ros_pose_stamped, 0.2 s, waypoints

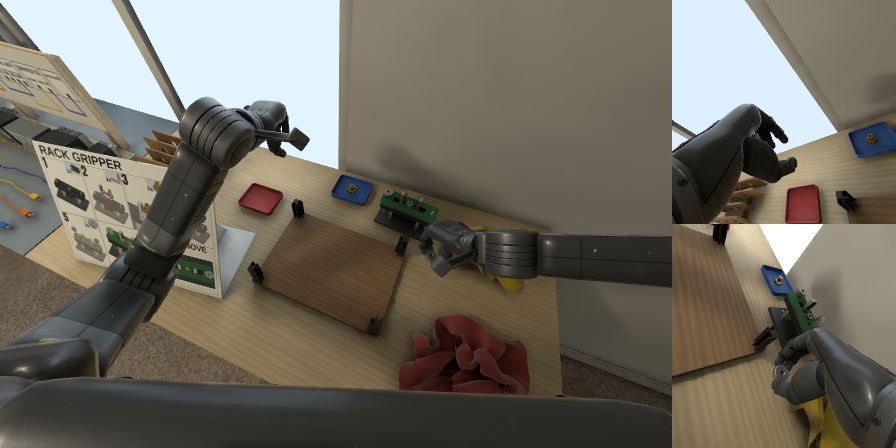R 363 -211 71, 0 0 -100, 94 33 0, 18, tips 15 30 124, 24 62 125, 6 63 125, -10 43 56, -22 41 51. L 521 130 257, 35 -7 -93, -93 11 -36, 13, tips 15 -27 124, 15 -66 125, 6 -44 74, -10 -40 66, -21 -39 60. Base. Head 2 55. Camera 68 2 623, 56 2 -83, 4 -100 0
right_pose: {position: {x: 0.3630, y: -0.2113, z: 0.0712}, orientation: {x: 0.580, y: 0.815, z: 0.001, w: 0.002}}
right_gripper: {position: 0.0176}
right_thumb: {thumb_x: 0.0147, thumb_y: 0.0300, thumb_z: 0.1243}
right_index: {index_x: 0.0241, index_y: 0.0619, index_z: 0.1251}
right_middle: {middle_x: 0.0060, middle_y: 0.0633, middle_z: 0.1254}
right_ring: {ring_x: -0.0102, ring_y: 0.0431, ring_z: 0.0562}
right_little: {little_x: -0.0218, little_y: 0.0415, little_z: 0.0507}
left_pose: {position: {x: 0.5213, y: 0.1295, z: 0.2568}, orientation: {x: -0.651, y: 0.737, z: -0.144, w: 0.112}}
left_gripper: {position: 0.0132}
left_thumb: {thumb_x: 0.0146, thumb_y: -0.0267, thumb_z: 0.1245}
left_index: {index_x: 0.0150, index_y: -0.0661, index_z: 0.1252}
left_middle: {middle_x: 0.0062, middle_y: -0.0438, middle_z: 0.0742}
left_ring: {ring_x: -0.0099, ring_y: -0.0402, ring_z: 0.0659}
left_little: {little_x: -0.0213, little_y: -0.0389, little_z: 0.0597}
base: {forward: 0.0000, left: 0.0000, turn_left: 0.000}
head: {pan: 0.036, tilt: 0.961}

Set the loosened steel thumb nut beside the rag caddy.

right_pose: {position: {x: 0.3465, y: -0.2085, z: 0.0372}, orientation: {x: 0.580, y: 0.815, z: 0.001, w: 0.002}}
right_gripper: {position: 0.0026}
right_thumb: {thumb_x: 0.0157, thumb_y: 0.0418, thumb_z: 0.1212}
right_index: {index_x: 0.0230, index_y: 0.0564, index_z: 0.1232}
right_middle: {middle_x: 0.0060, middle_y: 0.0582, middle_z: 0.1235}
right_ring: {ring_x: -0.0104, ring_y: 0.0434, ring_z: 0.0561}
right_little: {little_x: -0.0214, little_y: 0.0415, little_z: 0.0507}
left_pose: {position: {x: 0.5216, y: 0.1295, z: 0.2573}, orientation: {x: -0.651, y: 0.736, z: -0.144, w: 0.112}}
left_thumb: {thumb_x: 0.0146, thumb_y: -0.0268, thumb_z: 0.1245}
left_index: {index_x: 0.0146, index_y: -0.0666, index_z: 0.1252}
left_middle: {middle_x: 0.0060, middle_y: -0.0439, middle_z: 0.0733}
left_little: {little_x: -0.0210, little_y: -0.0389, little_z: 0.0598}
base: {forward: 0.0001, left: 0.0000, turn_left: 0.000}
